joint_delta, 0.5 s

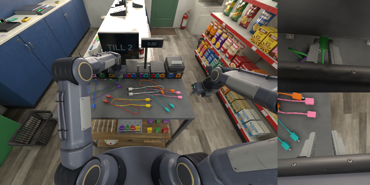R joints -9 3 -22 112 -19 42 -5, 428 -331 1010, 34 0 -94, 0 -100 0, 31. L joints -15 51 -11 68 -19 46 17, 664 146 927, 33 0 -94, -1 -100 0, 17. Torso joints 498. Base. Head 0 52. Camera 45 -1 1505, 62 0 -78, 0 -100 0

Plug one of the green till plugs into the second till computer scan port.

R500498500501499500500500 L497494498511498490503511 B501500500 E500499
